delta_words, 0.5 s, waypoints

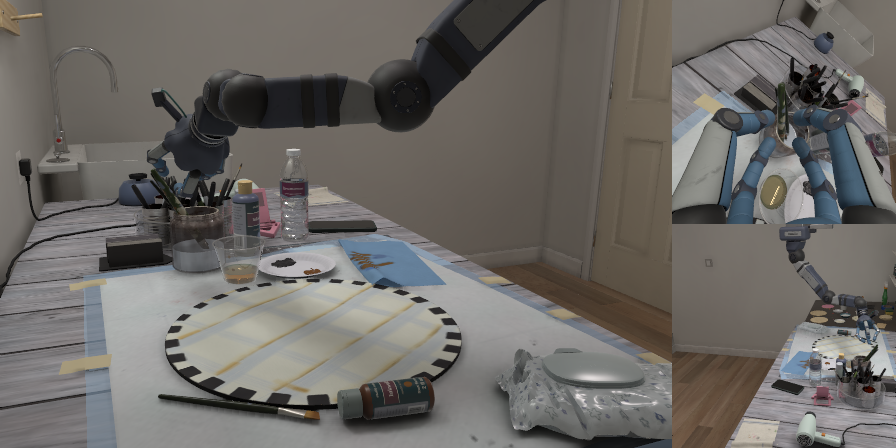R -269 161 1006, -48 54 69, 87 22 44, 36, tips 0 -26 146, 26 0 146, 0 26 146, -26 0 146. Base. Camera 1117, 0 24 97, 100 0 0

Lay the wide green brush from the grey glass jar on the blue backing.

R left 32 down 44 away 44 tipnear 3 ccw 4 open 1t500500500i500500500m500500500r500500500 B500500500
